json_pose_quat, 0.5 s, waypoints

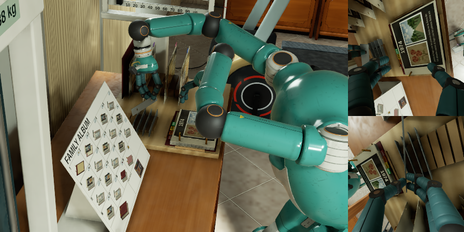R 509 -313 116, -19 24 -95, 76 -58 -30, 0, tips 0 -7 145, 12 7 146, -12 7 146. L 373 -205 138, 26 -26 -93, -75 56 -36, 82, tips 0 56 146, 12 -44 147, -12 -43 147. Base. Camera 691 1389 1104, -13 -84 -53, -99 12 5
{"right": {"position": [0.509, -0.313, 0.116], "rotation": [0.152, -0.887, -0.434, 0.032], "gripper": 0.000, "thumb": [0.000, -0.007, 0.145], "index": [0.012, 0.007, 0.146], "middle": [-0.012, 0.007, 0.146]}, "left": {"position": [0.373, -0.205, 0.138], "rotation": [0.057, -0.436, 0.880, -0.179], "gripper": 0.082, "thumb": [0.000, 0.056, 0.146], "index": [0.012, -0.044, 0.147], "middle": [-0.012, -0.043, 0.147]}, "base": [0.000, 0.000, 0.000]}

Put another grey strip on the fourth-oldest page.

{"right": {"position": [0.462, -0.288, 0.132], "rotation": [0.264, -0.917, -0.293, 0.055], "thumb": [0.000, 0.014, 0.133], "index": [0.012, -0.010, 0.138], "middle": [-0.012, -0.011, 0.137]}, "left": {"position": [0.406, -0.197, 0.153], "rotation": [0.071, -0.323, 0.897, -0.294], "gripper": 0.048, "thumb": [0.000, 0.037, 0.146], "index": [0.012, -0.028, 0.147], "middle": [-0.012, -0.027, 0.147]}, "base": [-0.001, 0.000, 0.000]}
